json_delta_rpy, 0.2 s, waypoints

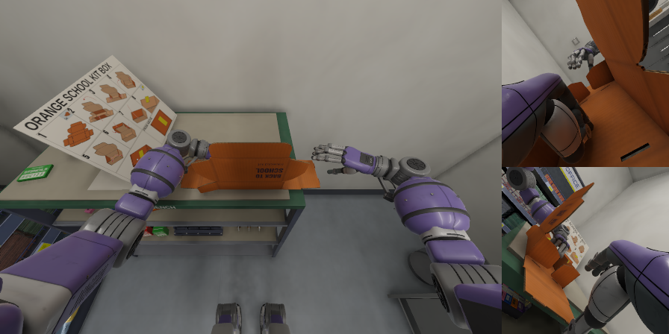R 480 -248 942, 43 62 -66, 6 71 70, 92, tips 15 -6 124, 21 101 126, 4 100 125, -12 103 122. L 493 37 900, 2 -51 -86, -2 86 -51, 0, tips 22 -44 81, 17 -47 124, 6 -44 75, -10 -40 66. Base. Head 0 52. Camera 122 0 1384, 62 0 -79, 0 -100 0

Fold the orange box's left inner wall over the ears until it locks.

{"right": {"position": {"x": 1.3, "y": 0.4, "z": -9.4}, "rotation": {"roll": 0.0, "pitch": 0.1, "yaw": 0.0}, "grip": 0.58, "thumb": {"thumb_x": 0.0, "thumb_y": 20.0, "thumb_z": 0.2}, "index": {"index_x": 0.0, "index_y": -19.0, "index_z": -0.1}, "middle": {"middle_x": 0.0, "middle_y": -18.8, "middle_z": 0.3}, "ring": {"ring_x": 0.0, "ring_y": -21.3, "ring_z": -0.5}}, "left": {"position": {"x": -1.1, "y": 0.2, "z": -8.3}, "rotation": {"roll": 1.2, "pitch": 0.2, "yaw": 0.2}, "thumb": {"thumb_x": 0.0, "thumb_y": -0.5, "thumb_z": 0.7}, "index": {"index_x": 0.1, "index_y": -0.6, "index_z": -0.1}, "middle": {"middle_x": 0.0, "middle_y": 0.0, "middle_z": -0.1}, "ring": {"ring_x": 0.0, "ring_y": 0.0, "ring_z": -0.1}}, "base": {"forward": 0.1, "left": 0.3, "turn_left": 0.0}, "head": {"pan": 0.2, "tilt": -0.1}}
